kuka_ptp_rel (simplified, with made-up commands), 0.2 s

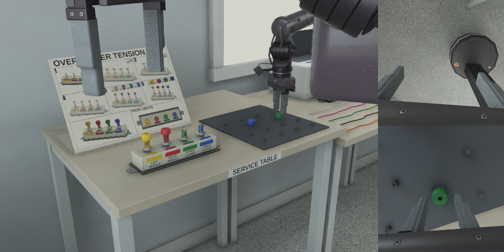R joints 97 96 -121 92 -66 -2 44, 318 -557 892, 0 0 -100, 67 -74 0, 39. L joints 28 138 -10 130 -77 47 119, 285 392 1221, 0 0 -100, 0 -100 0, 110. Torso joints 806. Base. Camera 37 742 1308, 42 -84 -34, -90 -43 -3

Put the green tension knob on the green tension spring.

R: PTP_REL {A1 -0.05, A2 -0.03, A3 0.04, A4 0.35, A5 0.00, A6 -0.14, A7 0.35}
